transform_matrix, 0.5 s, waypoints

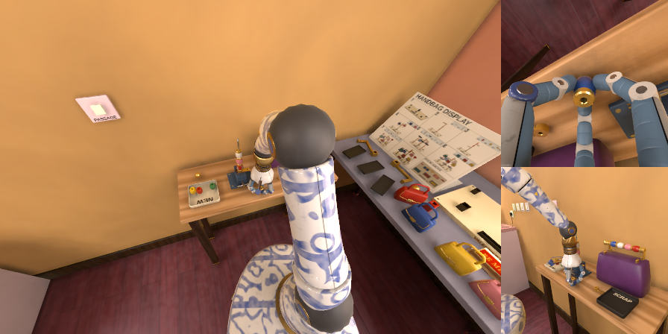R 459 100 19, 1 1 -100, 68 73 1, 21, tips 0 -19 145, 17 9 145, -15 9 146. Camera 18 150 674, 66 -1 -76, -1 -100 0
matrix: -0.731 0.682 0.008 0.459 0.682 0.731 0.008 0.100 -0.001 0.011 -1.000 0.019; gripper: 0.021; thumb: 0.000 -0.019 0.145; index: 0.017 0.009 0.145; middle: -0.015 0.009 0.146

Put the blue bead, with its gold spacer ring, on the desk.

matrix: -0.721 0.693 0.008 0.459 0.693 0.721 0.007 0.100 -0.001 0.011 -1.000 0.019; gripper: 0.028; thumb: 0.000 -0.023 0.146; index: 0.020 0.011 0.146; middle: -0.018 0.011 0.146
